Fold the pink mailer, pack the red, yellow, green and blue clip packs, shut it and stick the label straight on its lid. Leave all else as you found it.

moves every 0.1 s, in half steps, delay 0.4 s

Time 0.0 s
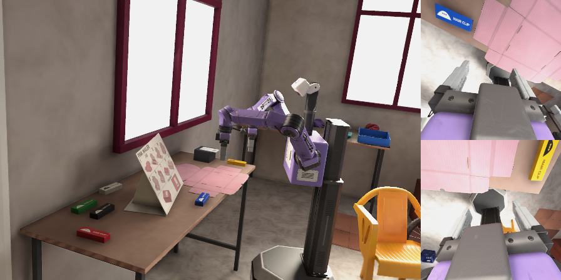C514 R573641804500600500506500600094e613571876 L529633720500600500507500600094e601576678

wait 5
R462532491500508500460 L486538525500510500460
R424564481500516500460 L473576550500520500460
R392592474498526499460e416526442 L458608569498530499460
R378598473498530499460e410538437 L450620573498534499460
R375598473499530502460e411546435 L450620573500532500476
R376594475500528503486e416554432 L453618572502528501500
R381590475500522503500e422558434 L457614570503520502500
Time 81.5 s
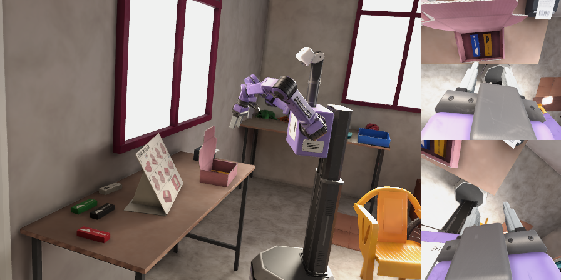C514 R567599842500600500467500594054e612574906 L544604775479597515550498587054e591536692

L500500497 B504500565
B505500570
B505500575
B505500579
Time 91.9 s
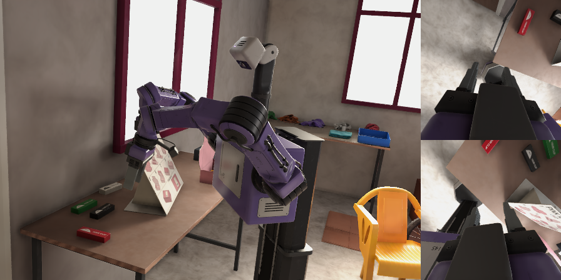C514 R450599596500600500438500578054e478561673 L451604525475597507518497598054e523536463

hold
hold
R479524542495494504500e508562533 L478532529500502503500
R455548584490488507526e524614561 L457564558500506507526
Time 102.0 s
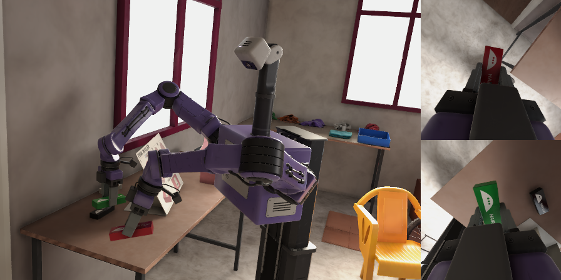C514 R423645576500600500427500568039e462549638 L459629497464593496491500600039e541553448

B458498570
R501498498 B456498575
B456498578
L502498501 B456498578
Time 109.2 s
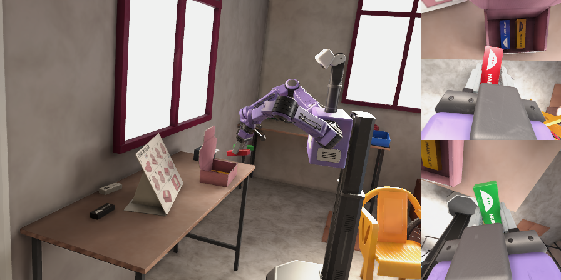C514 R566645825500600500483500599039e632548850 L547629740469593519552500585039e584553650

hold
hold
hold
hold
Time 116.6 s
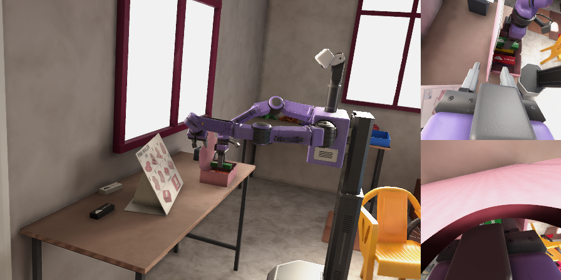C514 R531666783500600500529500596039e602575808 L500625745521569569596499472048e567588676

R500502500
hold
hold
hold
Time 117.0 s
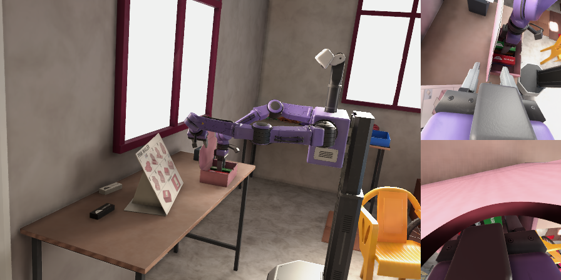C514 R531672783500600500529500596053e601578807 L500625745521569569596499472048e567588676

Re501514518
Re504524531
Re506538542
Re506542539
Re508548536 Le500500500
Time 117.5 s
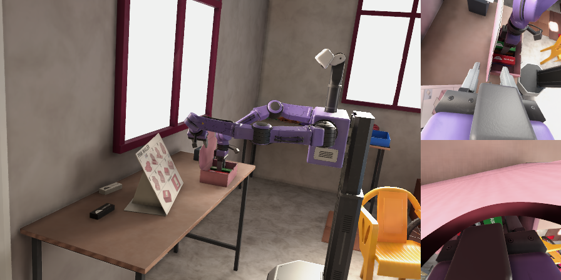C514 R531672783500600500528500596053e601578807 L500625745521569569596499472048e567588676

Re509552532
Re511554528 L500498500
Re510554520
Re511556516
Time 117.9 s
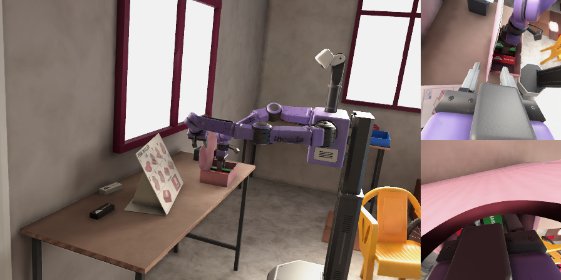C514 R531672783500600500528500596053e602583813 L500625745521569569596499472048e567588676

Re512552511
hold
hold
hold
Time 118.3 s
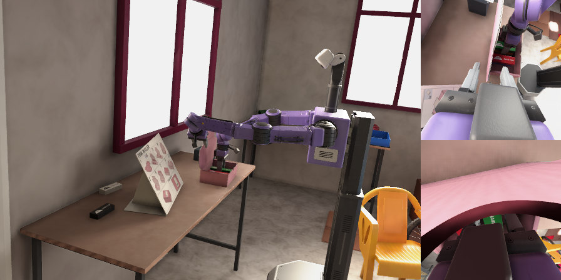C514 R531672783500600500528500596053e604594818 L500625745521569569596499472048e567588676

hold
hold
R500478500
R500452500500498503500
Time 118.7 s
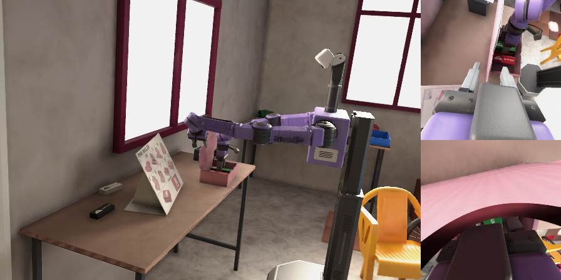C514 R531672783500600500529500596053e605599819 L500625745521569569596499472048e567588676

R496410495495498514500e506460545
R491378488491498526497e518452566
R484356478483496540500e530446583
R481348468477494548497e536448582
R479348462473494552500e535456574
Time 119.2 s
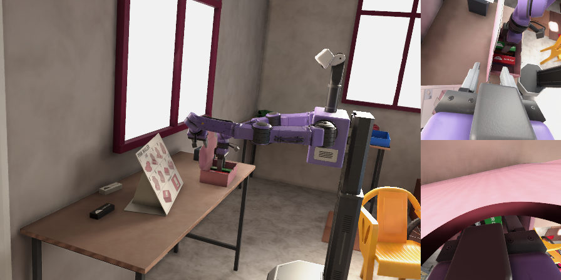C514 R531668783499600500528500596053e605597820 L500625745521569569596499472048e567588676

R475346456474496551497e532464557
R471348456479498544500e517460528
R466350455485502534497e500452497
R456358459494506518500e482444461
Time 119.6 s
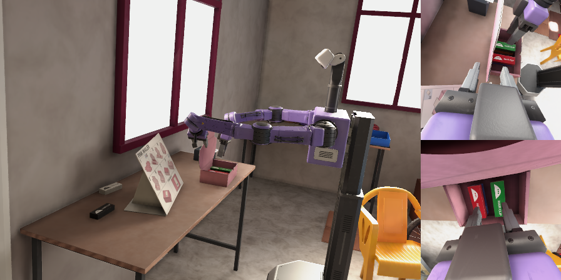C514 R528642778473596488523518596047e610587835 L500625745521569569596499472048e567588676

R444366465501508508497e467436430
R420380483507512500500e462436401
R403402502508514499497e459450382
R396448515508512499500
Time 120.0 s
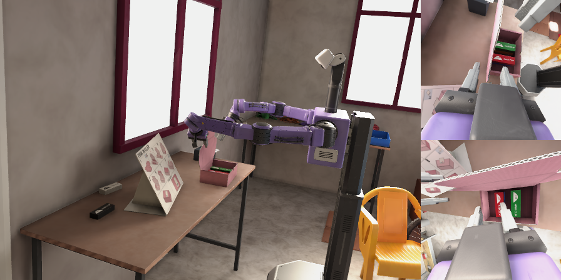C514 R522617771454586480518532593041e612579836 L500625745521569569596499472048e567588676

R403494519507510498497
R428520516
R454520511503504500497
R478512506
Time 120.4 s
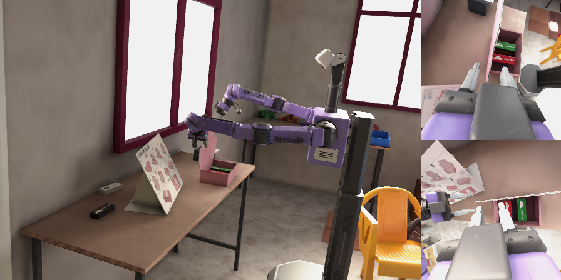C514 R508599770453587486524528593035e605570818 L500625745521569569596499472048e567588676

R492506504500500503497
R498502503
R499502504502500501497
hold
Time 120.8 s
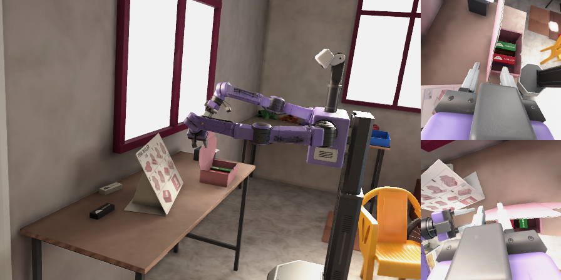C514 R499602772454588489527526593029e602571805 L500625745521569569596499472048e567588676

R500500500500500500497
hold
R501498498500500500497
hold
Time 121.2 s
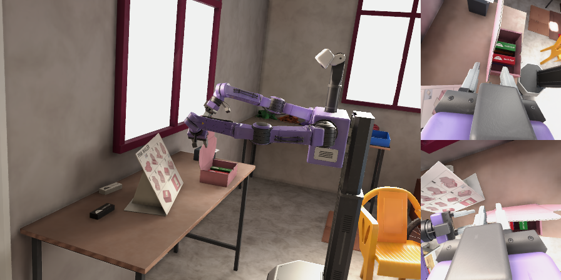C514 R498602773453588489527526593023e602571804 L500625745521569569596499472048e567588676

R500500500500500500497
hold
R500500500500500500497
hold
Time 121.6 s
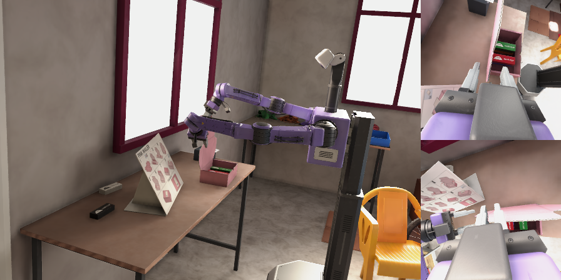C514 R498602772453588489527526593017e602571804 L500625745521569569596499472048e567588676

R500500500500500500497
hold
R502500501500500500497
hold
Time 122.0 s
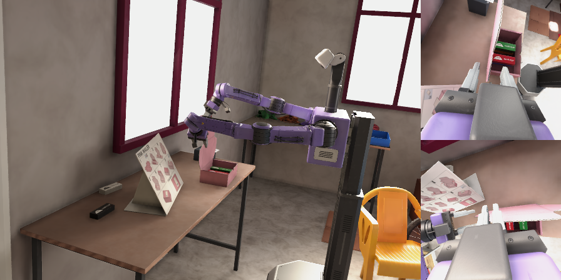C514 R498602772453588489527526593011e602571803 L500625745521569569596499472048e567588676

L502504504500500500492
L506518519
L509534534
L512546547
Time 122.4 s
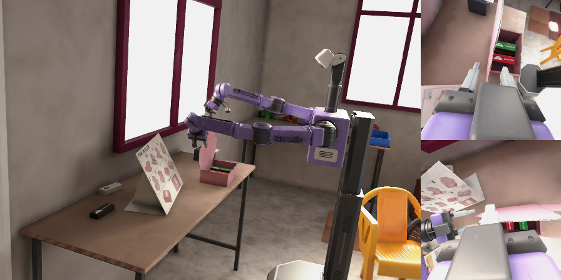C514 R498602772453588489527526593000e602571804 L500625745521569569596499472048e567588676

L513550550
L516552552e503530522
L514548545
L510534533
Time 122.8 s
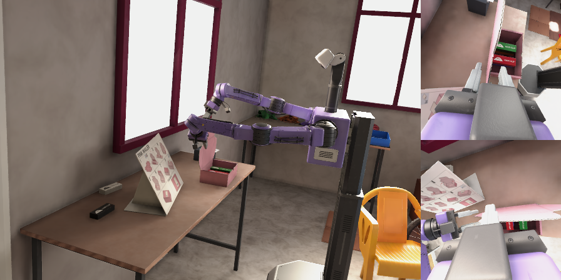C514 R498602772453588489527526593000e602571804 L501629749521569569596499472040e567590678

hold
hold
L502500501499500502492
hold
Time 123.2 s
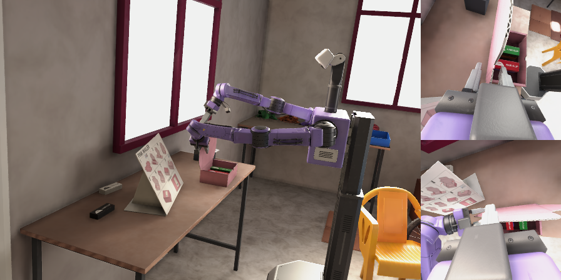C514 R498602772453588489527526593000e602571804 L504637757521569569596499471040e567594682

L500500500500500500492
hold
L500500500500500500492
hold
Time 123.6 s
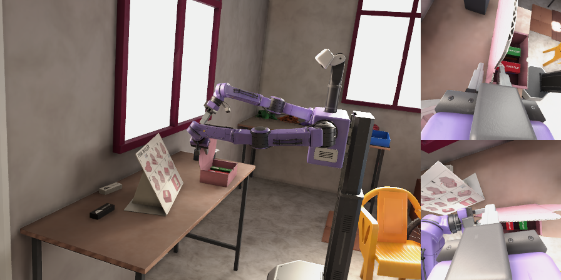C514 R498602772453588489527526593000e602571804 L504638757521569569596499472032e567594682

L500500500500500500493
hold
L500500500500500500497
hold
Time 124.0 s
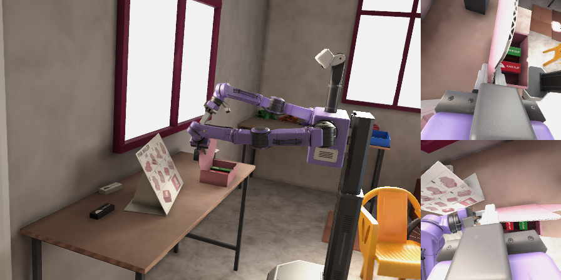C514 R498602772453588489527526593000e602571804 L504638757521570569596499472016e567594682

R500502500
R503516500 L500500500500500500497
R504532498
R507544498500502500500
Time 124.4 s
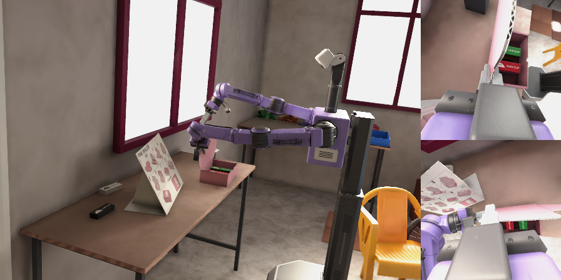C514 R498602772453588489527526593000e602571804 L504638757521569569596499472007e567594682

R507544498
R506532499
hold
hold
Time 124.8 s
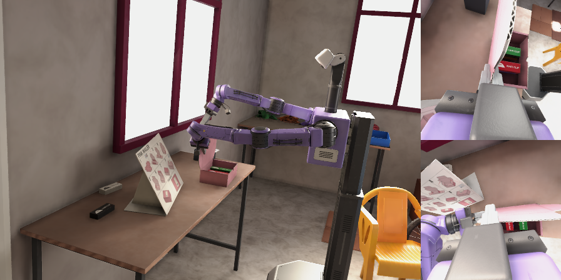C514 R498605772453588489527526593000e602572805 L504638757521569569596499472006e567594683

hold
R504500498
R520500493e504506528
R542502487
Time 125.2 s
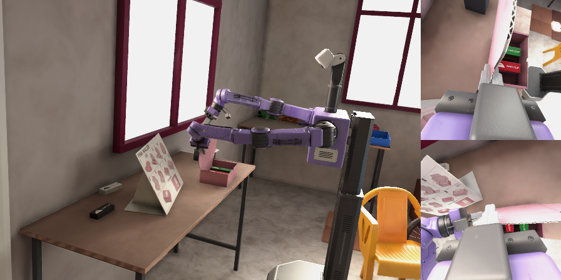C514 R499610772453588490528526593000e602574809 L504638757521569569596499472006e567594683

R561508486
R568516489
R566530489
R560544490e516512552
R547556490e511522538
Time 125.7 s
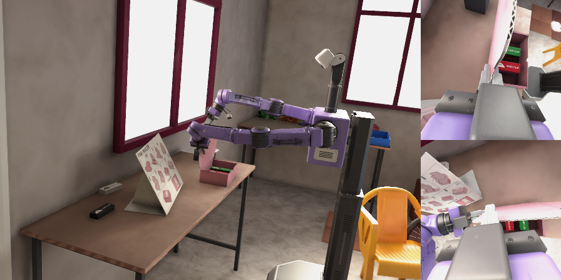C514 R503610771453587490528526593000e603575816 L504638757521569569596499471006e567594683

R535566494500500500500e510528533
R522564494504504511500e508524526
R511558496508506523500
R501552498512510534500
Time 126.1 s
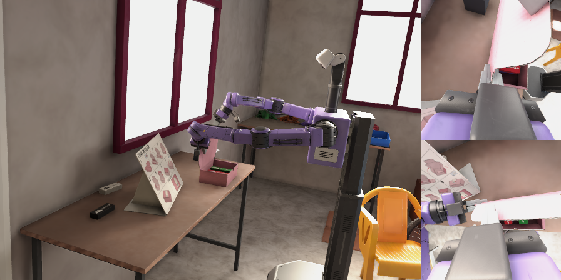C514 R513614768452587490528526593000e606576826 L504638758521569569596501471007e567594682

R494548501511510538500
R483548500511510536500
R475546496507508530500
R476536495506504519500
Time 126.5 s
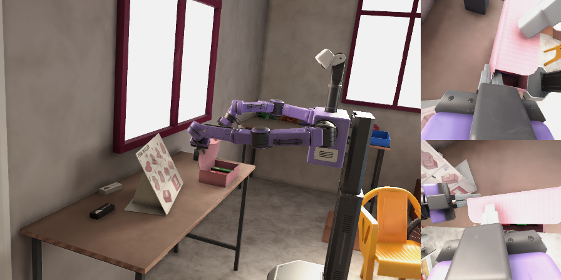C514 R517623768447584493528526592000e608578829 L504638757521569569596501471007e567594682

R491524496502502507500e498520496
R523508502500496487500
R558494513498494473500
R590494530504494475500
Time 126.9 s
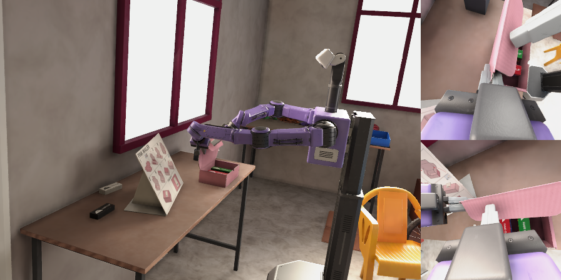C514 R514629768428569502528526592000e608581830 L504638757520569569596500471007e567594682

R608498546511492486540e546476572
R596504565518474489500e559488585
R570504583520454487500e571500591 L502500501
R539496592520436483500e578502589 L500500500
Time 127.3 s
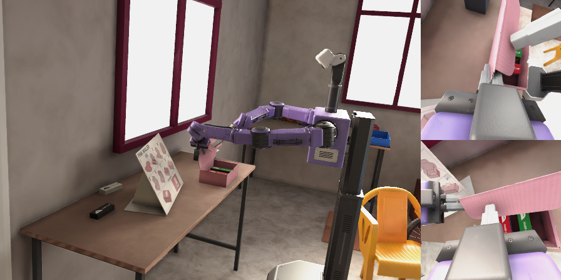C514 R517630768430571502528525593000e609581832 L504638757521569569596500472006e567594682

R521490596520428483500e575508577
R511486596519424482500
R508486596519422482500 L500500500500500500524
R508486596519422482500
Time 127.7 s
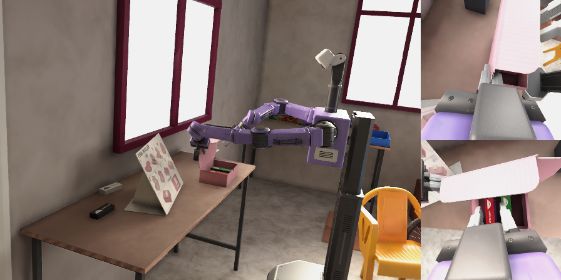C514 R534630779437578498513514598040e621578849 L504638757521569569596499472006e567594683

R508488596518422483500e527510520
R495490589515420486500e506516505
R479498582511420488500e480524487 L499496494
R457502570508418493500 L494484475494500501500
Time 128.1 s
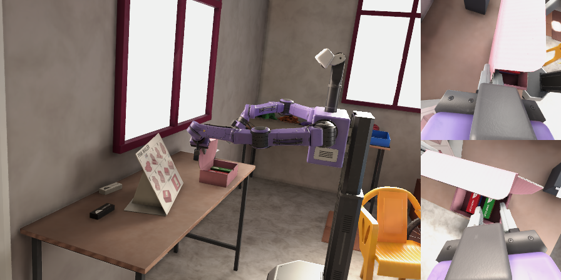C514 R536628793448584484477504597040e629579856 L504638757521569569596499471021e567594683

R441506561502420497500 L486472455490500503500
R438510553500424500500 L484480448484500505500
R438510549500430500500 L486492455477500508500
R450518533500444500500 L490506463472500507500
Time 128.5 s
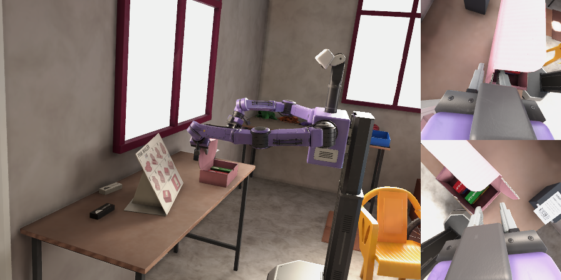C514 R535627810468590471433500574040e629582856 L504638757521570569596499472030e567593682

R467534510502464501500 L491512466468500509500
R483548490 L490518463466500509500e498488506
R490558477 L492518464464502511500e498488509
R494552478e498522493 L493516470470500510500e500492507
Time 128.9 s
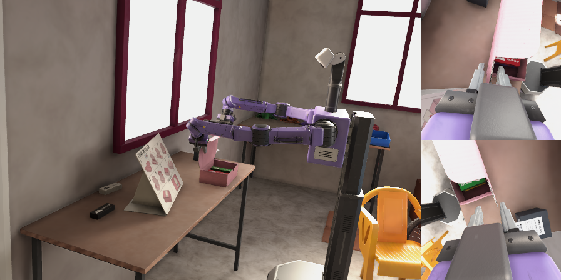C514 R525628819485591460408501539040e616584843 L501635749519577562596500472030e567589680

R495532486e499518494 L494508481481500506500
R498514493e501508498
hold
hold
